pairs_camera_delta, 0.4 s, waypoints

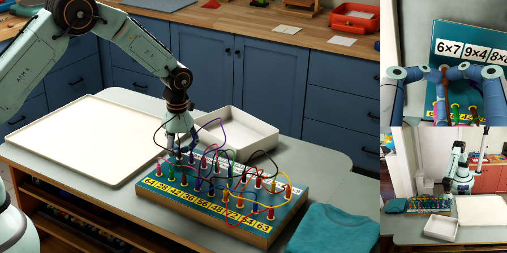R -33 80 1516, 2 87 49, 58 39 -71, 9, tips 0 -10 129, 12 5 130, -13 4 131. Base. Camera 1669, -2 -87 -49

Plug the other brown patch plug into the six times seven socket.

position x=+1 y=-5 z=-4 rotation rx=+0.1 ry=+0.0 rz=+0.0 grip=-9 thumb thumb_x=+0 thumb_y=+1 thumb_z=-1 index index_x=-6 index_y=-2 index_z=-4 middle middle_x=+6 middle_y=-1 middle_z=-4 | base forward=+0 left=+0 turn_left=+0.0
